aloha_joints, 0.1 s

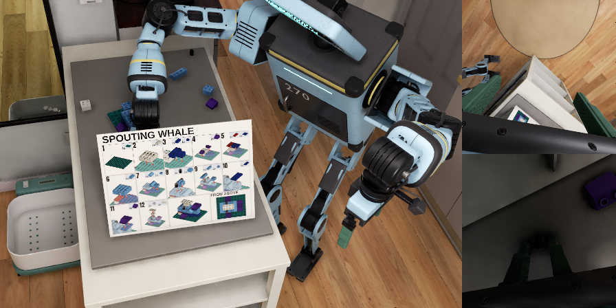R joints -45 138 52 92 105 -66 3, 544 -292 36, -1 -1 -100, 63 -78 0, 27. L joints 151 34 -106 44 107 -114 -86, 583 396 380, 0 0 -100, 100 -10 0, 110. Torso joints 414. Base. Camera 1285 542 1296, -55 -39 -74, -63 77 6
[2.634, 0.597, -1.843, 0.776, 1.869, -1.985, -1.495, 1.00, -0.780, 2.411, 0.899, 1.602, 1.832, -1.147, 0.047, 0.25, 0.414, 0.000, 0.000, 0.000]

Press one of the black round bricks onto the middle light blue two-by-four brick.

[2.634, 0.597, -1.843, 0.776, 1.869, -1.985, -1.495, 1.00, -0.780, 2.410, 0.899, 1.602, 1.832, -1.148, 0.045, 0.00, 0.414, 0.000, 0.000, 0.000]
